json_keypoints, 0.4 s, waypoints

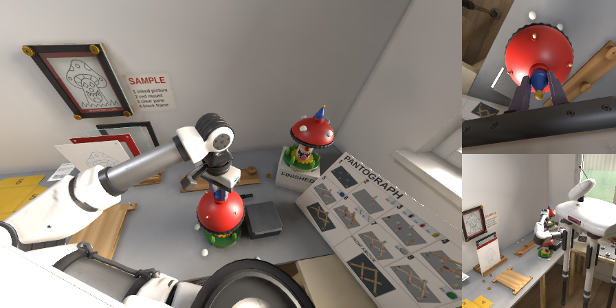R 489 140 1009, 0 0 -100, 23 97 0, 29. Base. Head 18 43. Camera 249 26 1416, 70 23 -68, 31 -95 0
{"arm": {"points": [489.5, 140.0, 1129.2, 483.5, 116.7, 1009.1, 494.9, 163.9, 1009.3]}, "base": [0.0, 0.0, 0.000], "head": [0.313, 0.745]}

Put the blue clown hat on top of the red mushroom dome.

{"arm": {"points": [489.8, 139.7, 1127.2, 481.0, 108.9, 1007.2, 496.3, 170.6, 1007.1]}, "base": [-0.1, 0.0, 0.000]}
